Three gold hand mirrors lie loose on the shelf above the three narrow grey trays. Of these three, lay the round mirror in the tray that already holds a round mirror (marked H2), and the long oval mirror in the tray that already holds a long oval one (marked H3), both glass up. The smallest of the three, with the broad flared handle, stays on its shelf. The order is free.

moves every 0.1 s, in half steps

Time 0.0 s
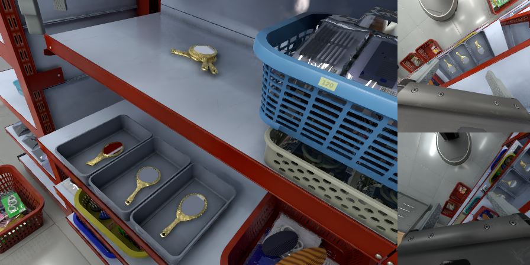C540 R442530263500600500489500599110e413456199 L442543364500600500489500599110e378469364

hold
L503502500
L508510503500506497500
L519524509499514490500
L535542514499524482500
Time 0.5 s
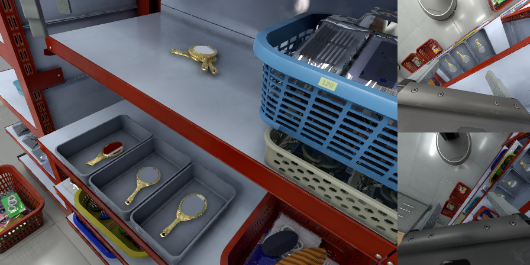C540 R442530263500600500489500599110e413456199 L444545364503600500493500600110e378471366

L550558517501532475500
L566570513502538466500
R500500500 L580576505499542455500
L592572495498540445500
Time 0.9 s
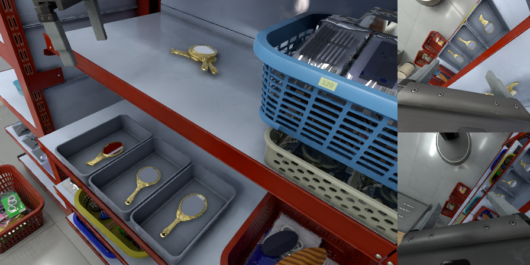C540 R442530263500600500489500599110e413456199 L456558367525597497519499598110e377483377

L594560485499536436500
L593544478498528429500
L589524476497516422500
L577500484495502420500
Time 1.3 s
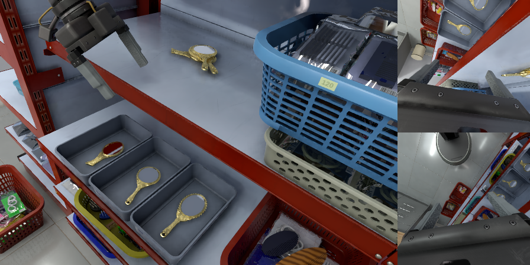C540 R442530263500600500489500599110e413456199 L475568363564576487534486593110e372505390

L557480500494488422500
L533468519492474426500
L509462537490464436500
L486466553489456446500
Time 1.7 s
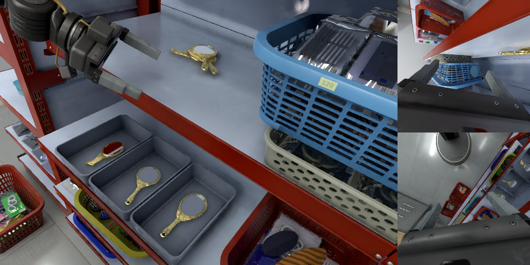C540 R442530263500600500489500599110e413456199 L483563366593536497511479597110e361530396

L470474565487452455500
L457486569485452465500e448596496
L452496563484456477500
L453504553487464485500
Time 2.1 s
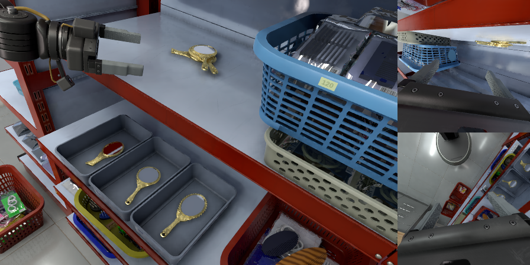C540 R442530263500600500489500599110e413456199 L476560379596513526475490596110e352549396

L463506539489474491500
L475504526493484495500e483526494
L488502511497492497500
hold
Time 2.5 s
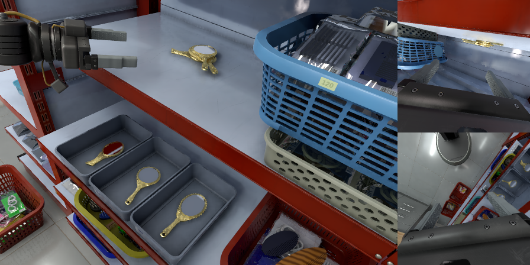C540 R442530263500600500489500599110e413457199 L470560385592511538463496593110e348556394

hold
hold
hold
Le500510497
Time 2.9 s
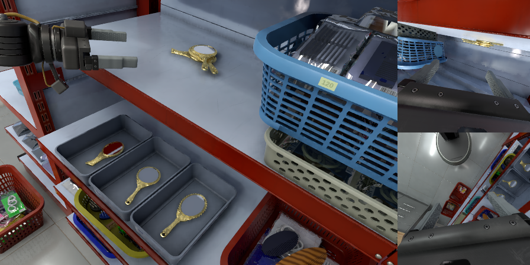C540 R442530263500600500489500599110e413457199 L470561385592510538462496593110e348556394

Le498538491
Le498570483
L500500500e504590475
Le510596469
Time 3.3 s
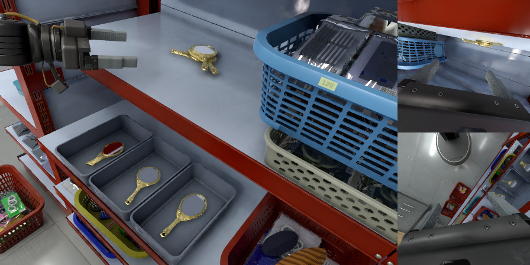C540 R442530263500600500489500599110e413456199 L470560385592510538462496593110e348568391

Le519594464
Le526592460
Le535586458
Le542582454
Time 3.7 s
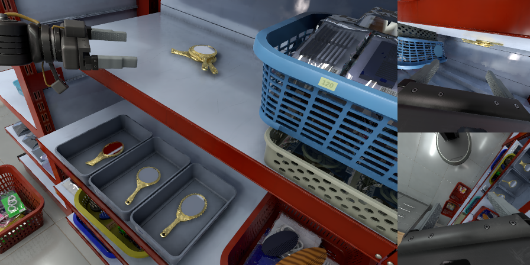C540 R442530263500600500489500599110e413456199 L470560385592510538462496593110e353586384

Le548576451
Le555572448
Le550556454
hold
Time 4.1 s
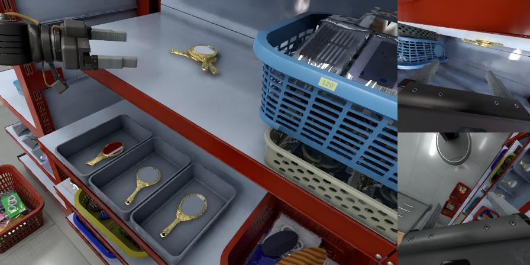C540 R442530263500600500489500599110e413456199 L470560385592510538463496593110e363601374

hold
hold
L501500501500498500496
L518498508499492501500
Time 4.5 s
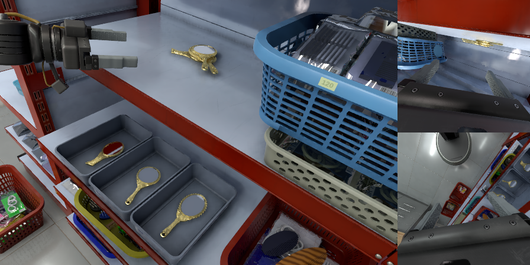C540 R442530263500600500489500599110e413456199 L470561386592511539461496592110e364602373

L539498516496484504490
L560496527494474505500
L573496533493470507484
L576496534490468509500e585480493
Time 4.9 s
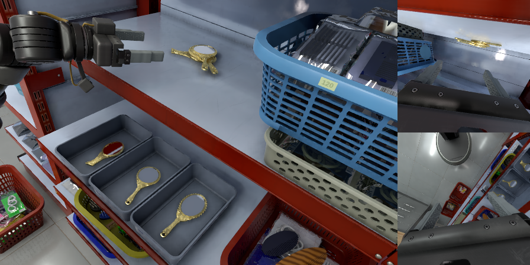C540 R442530263500600500489500599110e413456199 L483560391583516553446499584094e380603369

L569498535487468509494e558434537
L558500540487468509500e547414552
L547504543488470511500e553424535
L540506544487472512500
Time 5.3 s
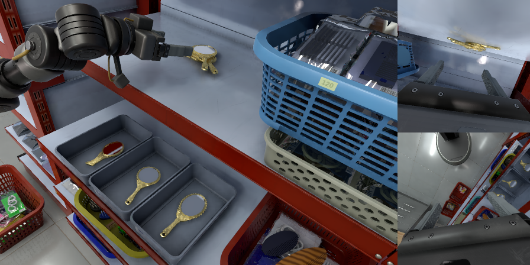C540 R442530263500600500489500599110e413456199 L495560399568527568429501571090e392589375

L535508541484476512500
L529508538482478510500
L522510537482480510500
L516510539482480513500
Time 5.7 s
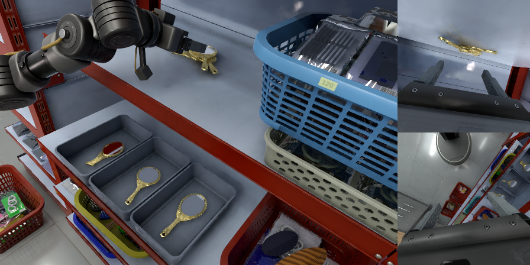C540 R442530263500600500489500599110e413456199 L500562408554541573419503559090e404583373

L514510539482480513500
L515510538481480512500
L517512536481480512500
L518512535481480512500
